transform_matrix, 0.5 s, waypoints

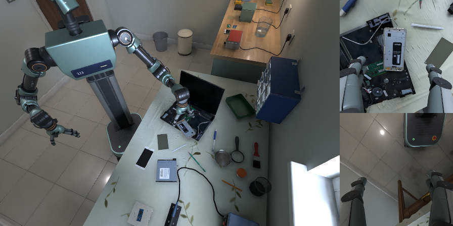R 313 -326 882, 0 0 -100, 0 100 0, 126, tips 0 -75 146, 12 74 147, -12 74 147. L 506 418 870, 9 1 -100, 11 -99 0, 126, tips 0 75 145, 12 -74 147, -12 -74 147. Camera 1062 112 1804, -56 21 -80, 42 91 -5
right matrix: -1.000 0.000 -0.003 0.313 0.000 1.000 -0.001 -0.326 0.003 -0.001 -1.000 0.882; gripper: 0.126; thumb: 0.000 -0.075 0.146; index: 0.012 0.074 0.147; middle: -0.012 0.074 0.147
left matrix: 0.990 0.112 0.088 0.506 0.111 -0.994 0.013 0.418 0.088 -0.003 -0.996 0.870; gripper: 0.126; thumb: 0.000 0.075 0.145; index: 0.012 -0.074 0.147; middle: -0.012 -0.074 0.147

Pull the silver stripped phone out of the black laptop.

right matrix: -1.000 0.000 -0.001 0.313 0.000 1.000 0.000 -0.326 0.001 0.000 -1.000 0.833
left matrix: 0.990 0.112 0.088 0.506 0.111 -0.994 0.013 0.417 0.089 -0.003 -0.996 0.820
